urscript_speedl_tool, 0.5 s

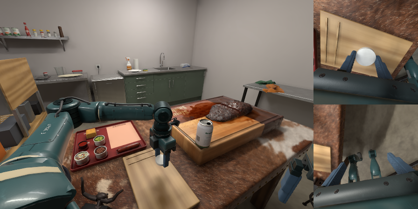R 303 267 129, 0 100 0, 80 0 -61, 110. L 19 401 389, 0 100 0, 52 0 -86, 50. Base. Camera 497, 0 39 92, 100 0 0

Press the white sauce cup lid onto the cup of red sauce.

speedl(in_tool([0.000, 0.000, 0.000, 0.00, 0.00, 0.00]), a=5) # right
rq_move(0) # right
speedl(in_tool([-0.141, -0.180, -0.002, 0.00, 0.01, -0.41]), a=5) # left
rq_move(160) # left
set_base([0.000, 0.000, 0.000])
